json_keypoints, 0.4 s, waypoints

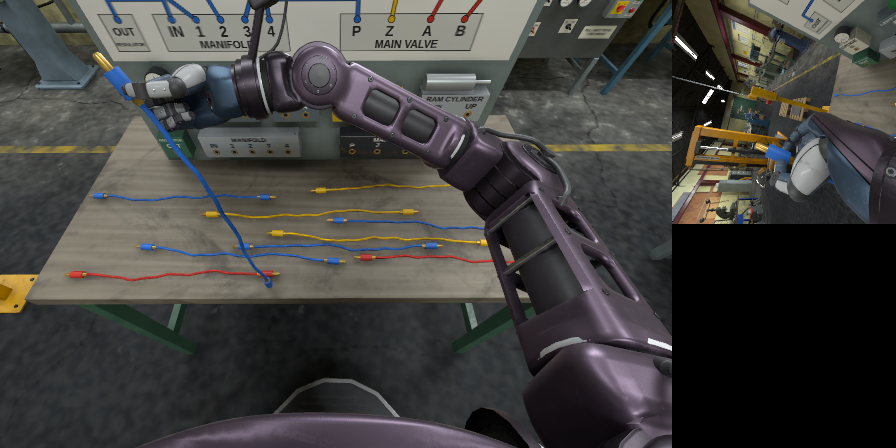R 387 223 1274, -65 72 25, 59 68 -44, 3, tips 14 28 90, 15 49 92, 5 38 53, -9 36 47, -18 35 43. Base. Head 2 56. Camera 122 1 1446, 56 2 -83, 3 -100 0
{"arm": {"points": [465.0, 136.7, 1244.9, 380.3, 215.2, 1279.4, 393.8, 230.9, 1269.2], "thumb": [14.5, 27.6, 90.2], "index": [15.2, 48.8, 91.8], "middle": [5.2, 37.6, 52.8], "ring": [-8.9, 35.8, 46.6], "little": [-18.4, 35.0, 42.8]}, "base": [0.0, 0.0, 0.000], "head": [0.027, 0.978]}

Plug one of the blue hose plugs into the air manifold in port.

{"arm": {"points": [463.9, 137.4, 1244.7, 380.1, 217.0, 1278.4, 391.9, 230.6, 1269.6], "thumb": [18.1, 51.7, 73.7], "index": [20.8, 25.4, 73.4], "middle": [5.2, 37.1, 53.1], "ring": [-9.1, 36.0, 46.3], "little": [-17.8, 34.2, 43.5]}}
